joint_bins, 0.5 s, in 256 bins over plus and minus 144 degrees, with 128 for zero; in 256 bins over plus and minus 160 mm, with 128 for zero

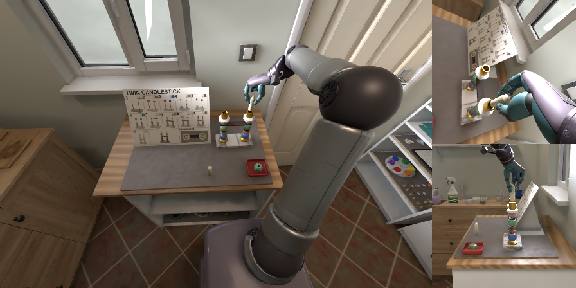R joints 30 31 18 75 28 64 -79, 607 -55 295, 0 0 -100, 59 80 0, 12, tips 15 33 124, 24 60 125, 6 61 124, -10 43 56, -22 42 51. Torso joints 704. Base. Head -4 52. Camera 18 148 753, 62 -4 -78, -7 -100 0

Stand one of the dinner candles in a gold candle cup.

128 129 128 129 128 127 127 1 128 128 128 128 128 128 128 128 128 128 128 128 128 128 128 128 128 128 128 128 128
